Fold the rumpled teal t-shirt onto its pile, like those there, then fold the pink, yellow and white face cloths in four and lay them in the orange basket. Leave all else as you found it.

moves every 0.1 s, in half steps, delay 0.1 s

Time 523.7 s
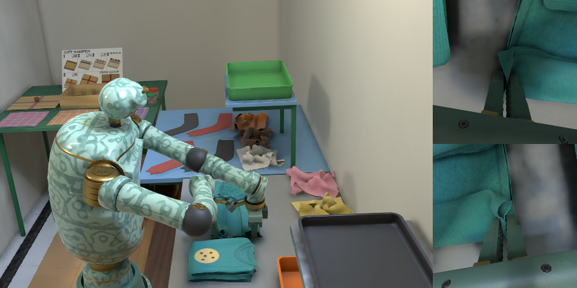C524 R483760628518598512501512401007e473693550 L517759626497599512501488599006e470704672

R499504502
L500504504
R499506502
L500504504499500502500
R499504502
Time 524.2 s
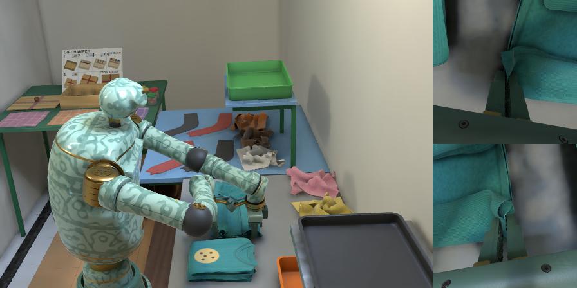C524 R483760629518598512501512401007e473693550 L517759626497599513500487599004e470704672

L501504503500500500500
hold
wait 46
R499478506496502498500 L500478509496500498500
R498450512493502496500 L500454516493500496500
R497438521490500492495 L499442522490500497500
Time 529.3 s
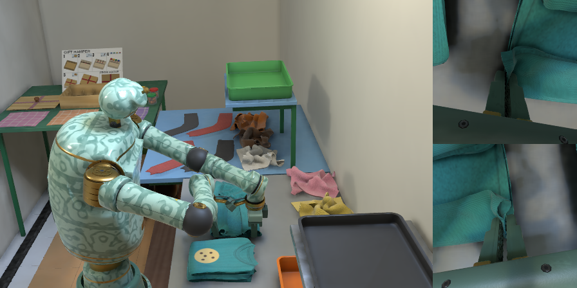C524 R483758629518598511501511401006e474692551 L517757627497599511500489599004e470705674

R496440525490500492500 L498444524490500497500
R497448530494502494500 L498448529493500496500
R499454536498502495500 L500452537495500497500
R498456542498500495500 L500456546495500497500
R498458549499500493500e509472550 L499458552496500495500
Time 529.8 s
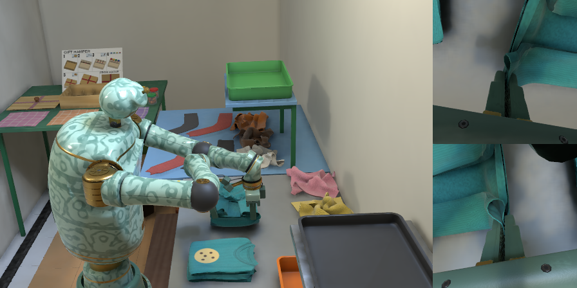C524 R483744636524597505500505400004e479679562 L517744634502600504500496600004e474704688

R499462556501500494500 L499462556496500495500
R499466561501500494500 L500464562496500498500
R499468568505498496500 L500466571499500497500
R499470577511498497500 L500468580505500496500e503468577
R500474584513498498500 L501472590507500495500e501462582
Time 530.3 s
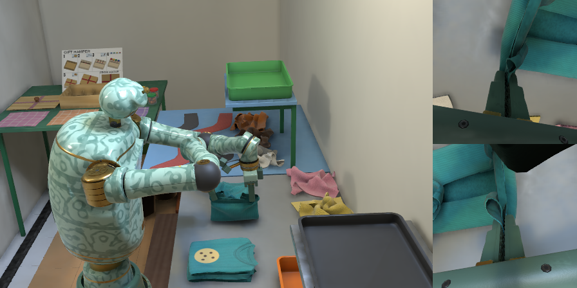C524 R483733654529595507501507400004e480671580 L517733652507600501500499600004e476699710

R499482589513498498500 L501480594508500498500
R499494593517496498500 L500492596510500499500
R499504593522496501500e496544548 L500502596514498499500
R502512592525496500500 L501510594518498501500e484482559
R503518591527496501500 L501516594518500501500e481484556
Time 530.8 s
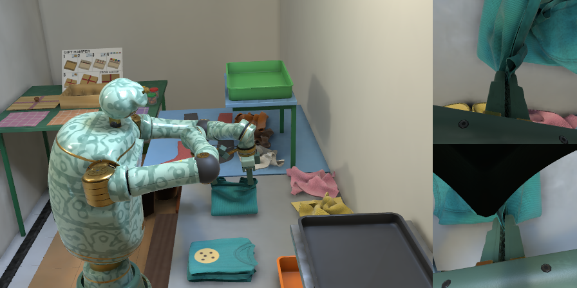C524 R483731675530594519503519402003e479675593 L517731674509599509500491600004e474696726

R501524590526496503500 L499524593516500500500e476502553
R501532585528494504500 L499532590513498500500e471518548
R503538579529494505500 L500536584512498500500e471526541
R502540572527494505500 L500538575512500500500
R500538562520496504500 L499538565509500500500
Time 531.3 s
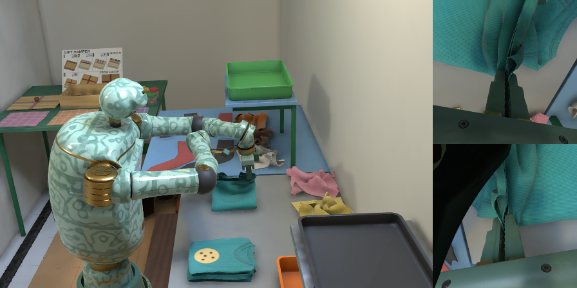C524 R484738699525588541505541409003e476691604 L517738698509597522499478597004e467697739

R501536553517498502500 L499536556504500500500
R502536547515498501500 L499534547503500499500
R502536542513498500500 L499534543
R500534534512498502500 L499532536503500499500
R499530527511498501500 L498528529
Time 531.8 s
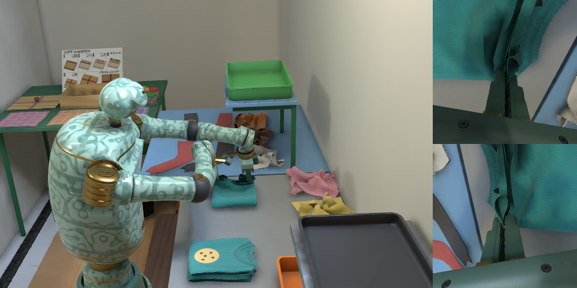C524 R484748713521582554506554416003e470702611 L517748712508596527499473596004e460704746

R501518514507498499500 L499516515
L500506504
hold
R498500499
hold
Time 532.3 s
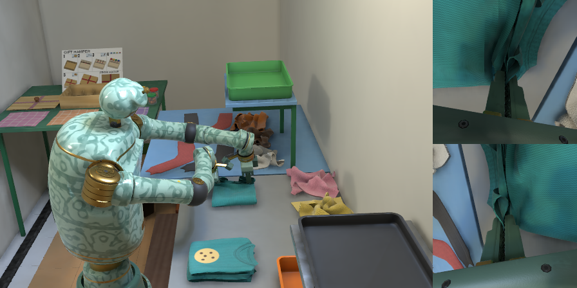C524 R484752717520579558506558419003e468705613 L517752716509596527499473596004e458707747

hold
R500502509504500500500 L500502509498500499500
R500504516509500500511 L499504518494500499511
R499500518509498500500 L498504520493500501500
R499494515507498499515 L499502518493502501514
R499490511507500499500 L499500515
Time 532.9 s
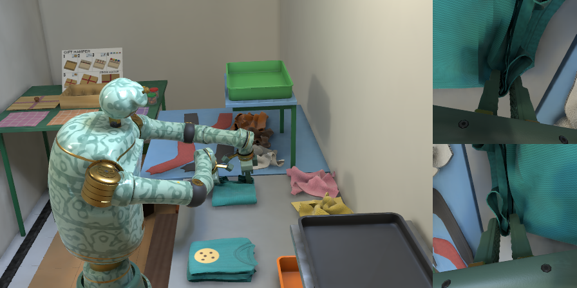C524 R484752720519577561507561421014e467707614 L517753719509597524499476597015e456708749

R499488511509500500500 L499498515496500500500
R499484511510500499500 L500492516498500499500
R499482511510498499504 L499488518503500499504
R499478511512498500500 L499480515504500500500
R501474507512500500503 L498474508504500500504
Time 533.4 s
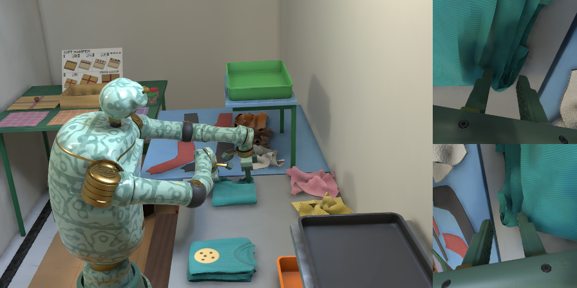C524 R484749723519571567508567426033e467707614 L518751724509597522500478598033e454707752

R499468493498500499500 L499464493506500501500
R497464476486500501504e518462492 L499458477506498501503
R498464458481502501500e524454486 L496458457505498503500
R498472444478502502500 L496466445505500503500
R499484440477502501500 L496480441503500504500
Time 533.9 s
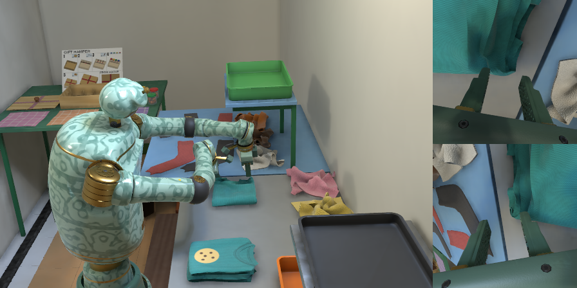C524 R484741719519574564507564424040e470702611 L517743720508596526499474596040e458701750

R500498436475502500504 L495494438500500504504
R498506433472504501500 L496500432498498504500
R499508427472504501500 L497500426498498504503
R500508420472502501500 L496502420499500506500
R501512414472502501504 L496506416e533502440
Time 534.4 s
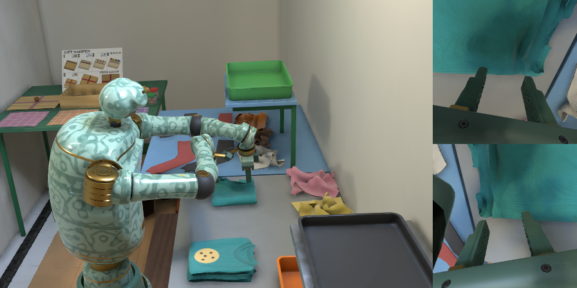C524 R484740700521587544505544410044e476693602 L516741700504596527499473596047e468696737

R500516409472504501500 L497512409498500504500
R501518411474504502500 L496514411498498504500
R500512441483502502500 L497508443
L498502478499500502503
hold
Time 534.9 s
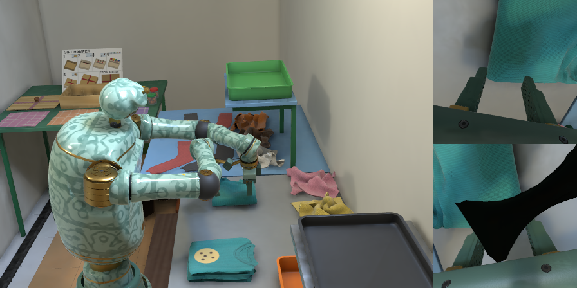C524 R485743681521594527503527404048e479689594 L516743681500596527500473596047e474697725

hold
hold
hold
hold
hold
R498518504496500503500 L498518504496500500497
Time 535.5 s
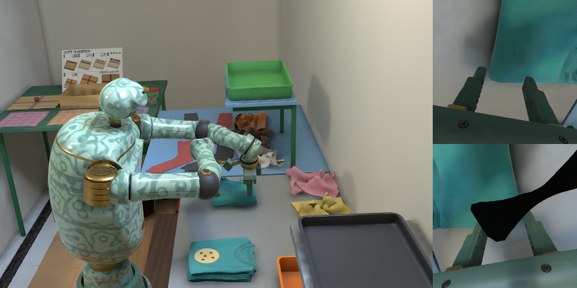C524 R485744680521594526502526403048e479689594 L516743681500597526500474597050e474697724

R500534509491500504497 L497536505492500498496
R499542511491500504500 L498542508491500500500
R499538506492500502500 L498538504491502500500
R499536502495500502500 L498534499
R500534500 L498530499498500499500
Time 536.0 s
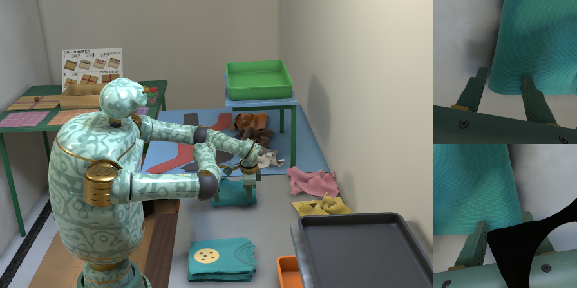C524 R485752682518596520502520402045e477692599 L516752682500598520500480598046e471705727

R498532499 L500528500
R498528499 L498526499e492524493
R498518499 L498514499e494518494
hold
hold
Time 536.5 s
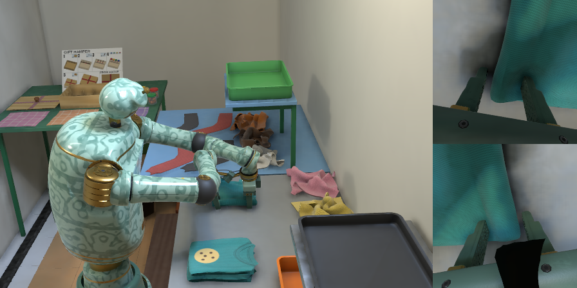C524 R485759682518597519502519402045e476696600 L516758682500598519500481598046e469710726

R499504502502500501494 L499502502500500500493
R500504504502500501487 L500502504500500500487
R501504507 L499502506
R500502509500500500492 L499502506500500500491
L499502506
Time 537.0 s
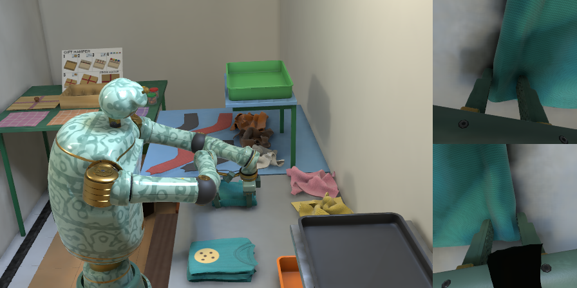C524 R485759683517597519502519402033e476697600 L516758683500598519500481598033e469710726

R500504504500500500493 L499502506499500502494
R500504504 L500502504
R500504504500500500493 L500504504500500500492
L500504504
R499506502 L500506504500500500493
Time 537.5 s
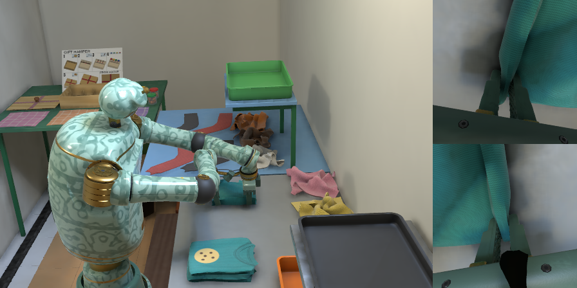C524 R485759684517597519502519402013e475697601 L516758684500598519500481598013e468710727

R499506502500500500495 L500506504500500500495
hold
L498506504499500502495
R499506502 L498506504499500502495
L498506504499500502495
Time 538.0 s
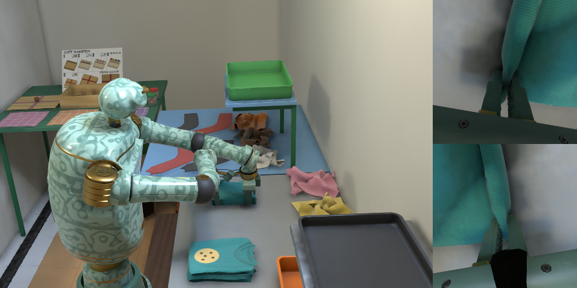C524 R485759684518596520502520402009e475697601 L516758684501598519500481598010e468710727

hold
L499508502
hold
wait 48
R500486500496500498500 L498488499498500499500
R499464497495502497500 L498468495497500496500
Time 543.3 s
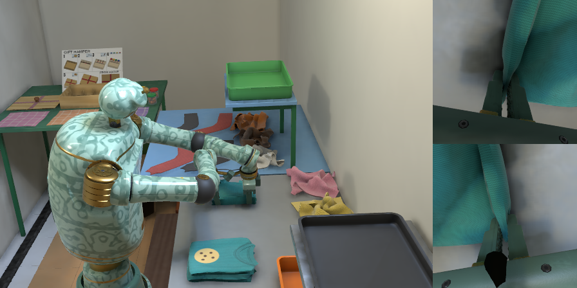C524 R485759684518597519502519402009e475697602 L516758685500598519500481598008e468710727

R498450495496502495500 L498454492496500495500
R496446491497500496500 L498448487496500495500
R498446487497500496500 L500448487497500496500
R499446486496500495500 L500448487497500496500
R499448486496500495500 L499448486497500496500
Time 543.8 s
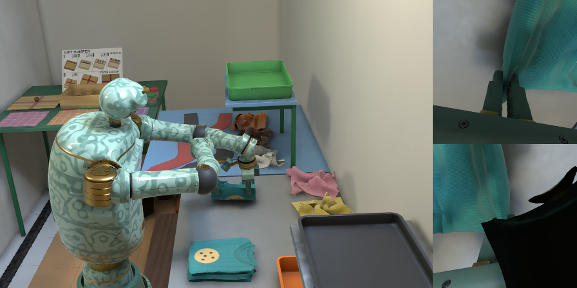C524 R485744682522596516502516401008e477686601 L516744682505599516500484599008e471701730

R498446483496500495500 L497446485496500495500
R499442477493496492500 L500442479495494493500
R500438470492488489500 L501440478491486491500
R500436462491484488500 L499436472490484490500
R503436454491484488500 L500434470491484488500
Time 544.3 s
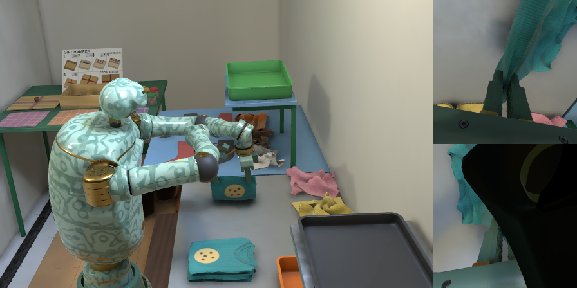C524 R485728675529595512510509401008e479673596 L516728676511599510491491599008e473691730

R503436449492486486500 L500436466492484489500
R503440445492486486500 L500440466492482489500e509464484
R501446444491484488500 L501446469491482488500
R502454446491484488500 L501452473490482490500
R504462450488480489500e498482458 L501460478489478492500
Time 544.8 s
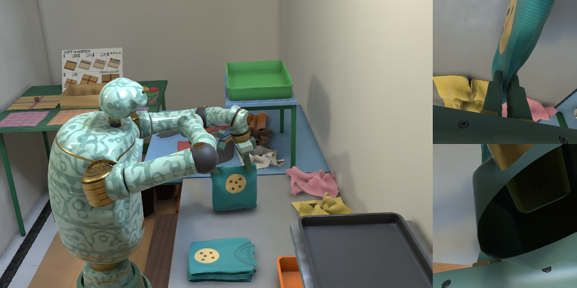C524 R486714662538592510523501403008e478662586 L516714668520598505477499597008e475683727

R507466454487476491500 L501468478488474493500
R510472453487474491500 L501472478486472492500
R512474452487472491500 L502472480486470492500
R515474451486472492500 L501474482485470494500
R520476451486472492500 L502474483485472494500
